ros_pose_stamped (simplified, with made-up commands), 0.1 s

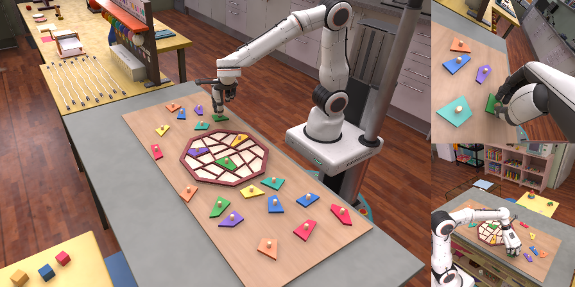R 455 -248 53, -1 0 -100, -41 -91 0, 14, tips 21 49 177, 34 84 179, 9 85 178, -14 57 93, -30 55 84. Base. Camera 1097 796 797, -41 -69 -60, -85 52 -1
pose: {position: {x: 0.4548, y: -0.2478, z: 0.0525}, orientation: {x: 0.977, y: -0.211, z: -0.005, w: 0.001}}
gripper: {position: 0.0141}
thumb: {thumb_x: 0.0211, thumb_y: 0.0492, thumb_z: 0.1771}
index: {index_x: 0.0335, index_y: 0.0840, index_z: 0.1786}
middle: {middle_x: 0.0091, middle_y: 0.0852, middle_z: 0.1781}
ring: {ring_x: -0.0139, ring_y: 0.0571, ring_z: 0.0934}
little: {little_x: -0.0304, little_y: 0.0554, little_z: 0.0843}
base: {forward: 0.0000, left: 0.0000, turn_left: 0.000}

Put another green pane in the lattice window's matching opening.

pose: {position: {x: 0.4547, y: -0.2487, z: 0.0435}, orientation: {x: 0.977, y: -0.211, z: -0.004, w: 0.001}}
gripper: {position: 0.0033}
thumb: {thumb_x: 0.0211, thumb_y: 0.0550, thumb_z: 0.1771}
index: {index_x: 0.0336, index_y: 0.0770, index_z: 0.1786}
middle: {middle_x: 0.0091, middle_y: 0.0792, middle_z: 0.1782}
ring: {ring_x: -0.0140, ring_y: 0.0572, ring_z: 0.0932}
little: {little_x: -0.0301, little_y: 0.0554, little_z: 0.0843}
base: {forward: -0.0001, left: -0.0001, turn_left: 0.000}
